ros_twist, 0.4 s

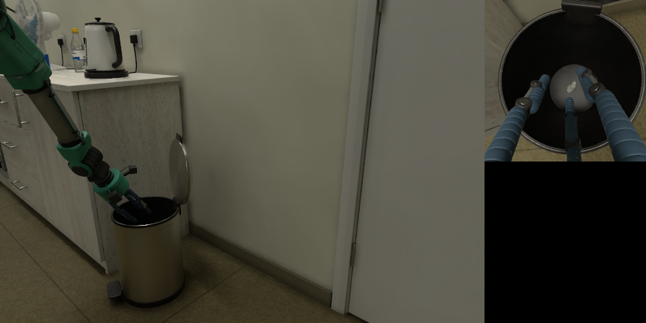R 805 402 343, 56 2 -83, 45 -85 28, 55. Camera 219 -648 924, 70 64 -32, 67 -74 -1

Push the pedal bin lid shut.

twist: {linear: {x: 0.005, y: -0.002, z: 0.026}, angular: {x: 0.00, y: 0.00, z: -0.02}}
gripper: {position: 0.064}
